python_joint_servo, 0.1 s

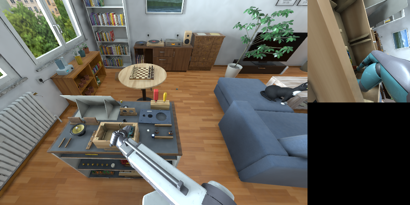R joints -51 75 56 -47 -61 42, 509 362 72, 15 -44 -89, 95 31 1, 10, tips 15 27 122, 15 68 123, 6 36 87, -9 31 78, -18 33 70. Torso joints 694. Base. Camera 36 175 879, 73 2 -69, 2 -100 0
arm.servo_j([-0.884, 1.311, 0.056, -0.812, -1.064, 0.726])
arm.gripper.move(0.010)
arm.move_thumb(0.015, 0.027, 0.122)
arm.move_index(0.015, 0.068, 0.123)
arm.move_middle(0.006, 0.036, 0.087)
arm.move_ring(-0.009, 0.031, 0.078)
arm.move_little(-0.018, 0.033, 0.070)
torso.move(0.694)
base.move(0.000, 0.000, 0.000)

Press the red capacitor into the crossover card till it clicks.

arm.servo_j([-0.884, 1.301, 0.059, -0.815, -1.057, 0.734])
arm.move_ring(-0.009, 0.031, 0.077)
arm.move_little(-0.018, 0.032, 0.070)
